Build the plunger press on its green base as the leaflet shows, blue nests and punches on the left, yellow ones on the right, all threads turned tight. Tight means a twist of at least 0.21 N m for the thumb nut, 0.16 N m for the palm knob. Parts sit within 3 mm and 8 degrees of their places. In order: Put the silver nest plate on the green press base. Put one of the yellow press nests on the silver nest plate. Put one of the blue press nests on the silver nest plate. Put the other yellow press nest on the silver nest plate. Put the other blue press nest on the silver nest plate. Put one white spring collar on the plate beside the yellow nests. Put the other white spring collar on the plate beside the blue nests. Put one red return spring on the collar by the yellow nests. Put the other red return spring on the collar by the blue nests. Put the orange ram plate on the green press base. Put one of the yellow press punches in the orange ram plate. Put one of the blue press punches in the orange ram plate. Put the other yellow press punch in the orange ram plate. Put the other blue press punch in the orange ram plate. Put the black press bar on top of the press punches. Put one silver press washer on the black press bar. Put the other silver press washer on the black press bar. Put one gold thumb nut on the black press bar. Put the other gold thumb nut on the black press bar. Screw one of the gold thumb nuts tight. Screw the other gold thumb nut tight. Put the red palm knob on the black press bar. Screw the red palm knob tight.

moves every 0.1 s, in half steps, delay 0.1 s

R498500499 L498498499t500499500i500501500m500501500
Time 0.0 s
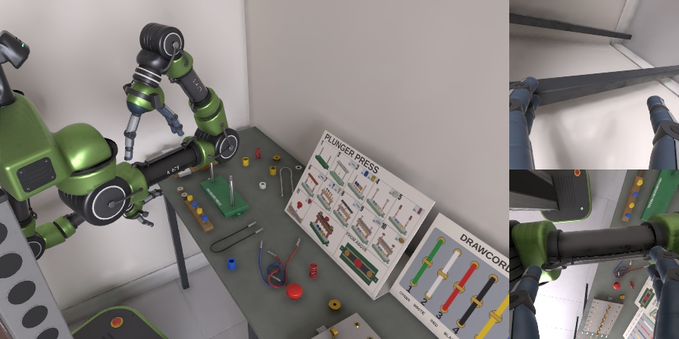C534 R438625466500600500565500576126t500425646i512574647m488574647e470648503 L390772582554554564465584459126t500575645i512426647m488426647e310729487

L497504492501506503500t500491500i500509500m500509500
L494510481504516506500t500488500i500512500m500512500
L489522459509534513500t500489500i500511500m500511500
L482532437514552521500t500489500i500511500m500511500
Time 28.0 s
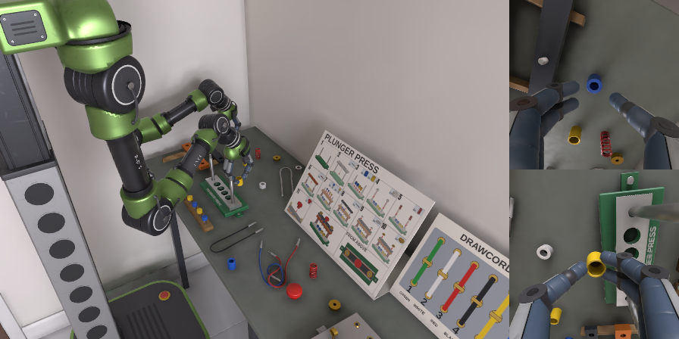C534 R481704536501600501414501450014t500484645i512516646m488516646e427673456 L470708611500600500568500573036t500527646i512474647m488474647e385671555

R431502425t500506498i500495499m500495499
R452508448t500505498i500496499m500496499
R473508471t500504499
hold
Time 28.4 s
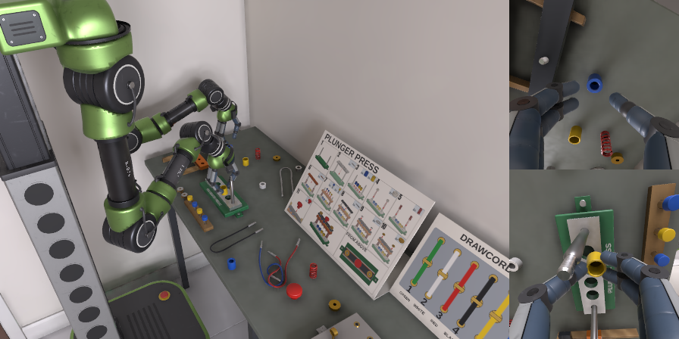C534 R470704524501600500414501450015t500484645i512516647m488516646e420672441 L470708611500600500568500573036t500527646i512474647m488474647e385671555

Rt500503499m500496499
Ri500496499m500497499
Rt500503499i500497499
R498498500t500503499
hold
R505500505498500502500t500502499m500498499
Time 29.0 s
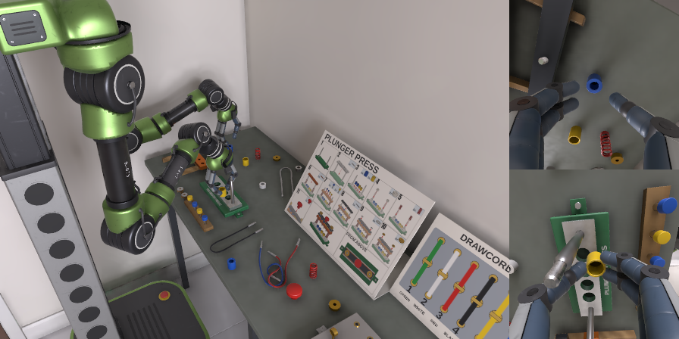C534 R469705523500600500414500450015t500484645i512516647m488516646e419672439 L470708611500600500568500573036t500527646i512474647m488474647e385671555

R521504513498500504500
R526510517494500503500t500503499
R522514517488500499500t500505499i500496499m500496499
R509518511485500494500t500507498i500495498m500495499
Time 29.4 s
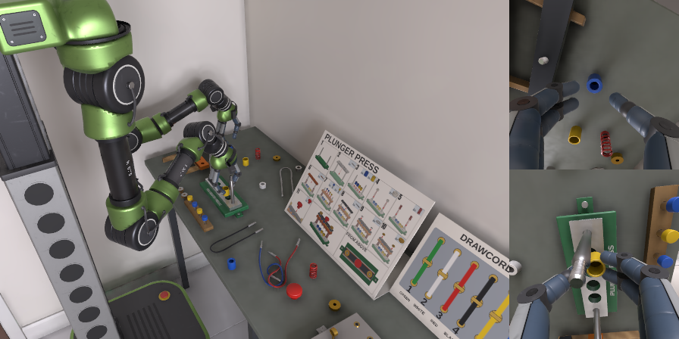C534 R472706525499600498414498450016t500483645i512516646m488516646e420673443 L470708611500600500568500573036t500527646i512474647m488474647e385671555

R501516508483500490500
R498514504487500490500t500506498
R498512502t500504499i500496499m500496499
R498510500496500498500t500503499i500497499m500497499
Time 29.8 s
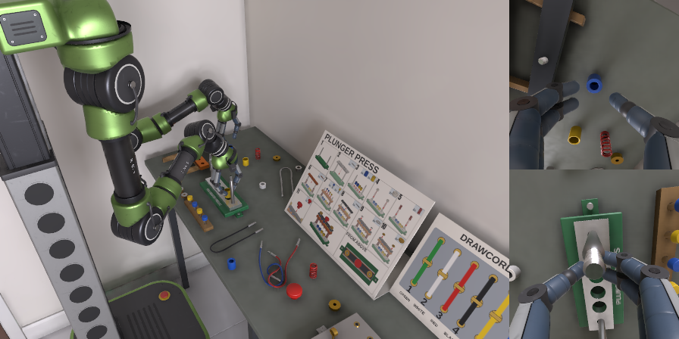C534 R473709527504599489413497450015t500484645i512515646m488516647e423673447 L470708611500600500568500573036t500527646i512474647m488474647e385671555

R498508500
R498504500502500500500t500502499i500498499m500498499
R498504500506500503500
R500504496511500505500
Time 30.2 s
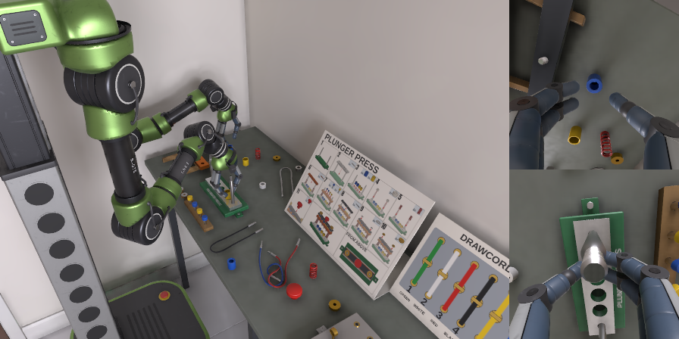C534 R473710527504599488413497450016t500483645i512516646m488516646e423673447 L470708611500600500568500573036t500527646i512474647m488474647e385671555

R501504492517500510500t500504499i500497499m500497499
R503506492519500510500t500506498i500495499m500495499
R501510494t500507498
R500512496m500495498
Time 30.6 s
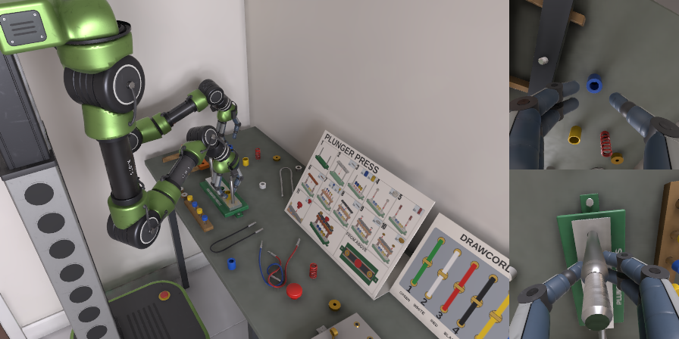C534 R473711526499600497414497450015t500484645i512516646m488516647e421673444 L470708611500600500568500573036t500527646i512474647m488474647e385671555

Rt500505498
Rt500504499i500497499m500497499
Rt500503499
hold
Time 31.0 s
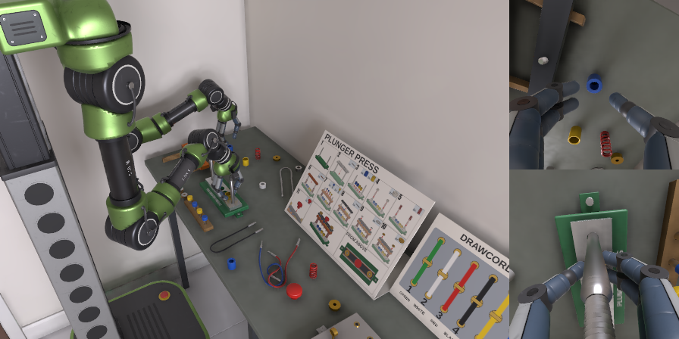C534 R473713526498600498414497450015t500484645i512516647m488516646e420673443 L470708611500600500568500573036t500527646i512474647m488474647e385671555

R498500498t500503499
Rt500502499i500498499m500498499 L498500500
Rt500501500i500499500m500499500 L500514500t500495499i500504499m500504499
Rt500499500i500501500m500501500 L500528502t500497500i500502500m500502500
Rt500498500i500502500m500502500 L500536502t500493498i500505499m500505499
